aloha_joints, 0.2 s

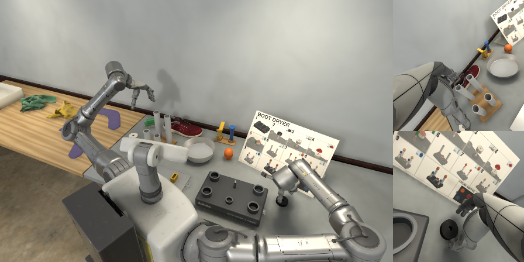R joints 77 68 -73 112 -121 67 -112, 609 -210 59, 0 0 -100, 100 0 0, 69, tips 12 8 134, 25 94 136, 7 94 135, -11 43 71. L joints -9 87 58 122 96 -101 28, 403 541 330, 0 0 -100, -100 0 0, 104, tips 9 10 133, 25 -112 135, 7 -113 135, -11 -113 131. Torso joints 553. Base. Camera -201 -452 993, 57 56 -60, 70 -71 -1
[-0.155, 1.513, 1.007, 2.129, 1.676, -1.756, 0.491, 1.00, 0.009, 0.010, 0.133, 0.025, -0.112, 0.135, 0.007, -0.113, 0.135, -0.011, -0.113, 0.131, 1.339, 1.194, -1.274, 1.947, -2.104, 1.174, -1.962, 0.67, 0.012, 0.008, 0.134, 0.025, 0.094, 0.136, 0.007, 0.094, 0.135, -0.011, 0.043, 0.071, 0.553, 0.000, 0.000, 0.000]

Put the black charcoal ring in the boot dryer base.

[-0.155, 1.513, 1.007, 2.129, 1.676, -1.756, 0.491, 1.00, 0.009, 0.010, 0.133, 0.025, -0.112, 0.135, 0.007, -0.113, 0.135, -0.011, -0.113, 0.131, 1.315, 1.183, -1.283, 1.947, -2.137, 1.160, -1.945, 0.67, 0.011, 0.008, 0.134, 0.026, 0.094, 0.135, 0.007, 0.093, 0.135, -0.011, 0.043, 0.072, 0.553, 0.000, 0.000, 0.000]
